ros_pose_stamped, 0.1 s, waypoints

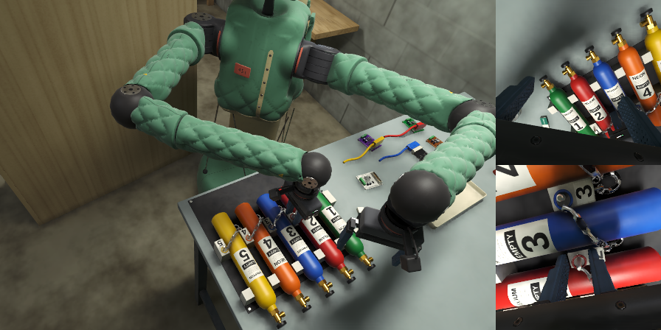R 679 271 56, -1 0 -100, -70 -72 0, 26. L 826 426 222, 0 0 -100, 0 -100 0, 110. Camera 1208 184 832, -65 -8 -76, -26 96 12
right_pose: {position: {x: 0.6792, y: 0.2713, z: 0.0555}, orientation: {x: 0.926, y: -0.377, z: -0.002, w: 0.002}}
right_gripper: {position: 0.0265}
left_pose: {position: {x: 0.8260, y: 0.4258, z: 0.2220}, orientation: {x: -1.000, y: 0.000, z: 0.001, w: 0.000}}
left_gripper: {position: 0.1100}

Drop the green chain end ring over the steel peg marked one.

right_pose: {position: {x: 0.6792, y: 0.2714, z: 0.0705}, orientation: {x: 0.926, y: -0.377, z: 0.002, w: -0.001}}
left_pose: {position: {x: 0.8258, y: 0.4260, z: 0.2219}, orientation: {x: -1.000, y: 0.000, z: 0.000, w: 0.001}}
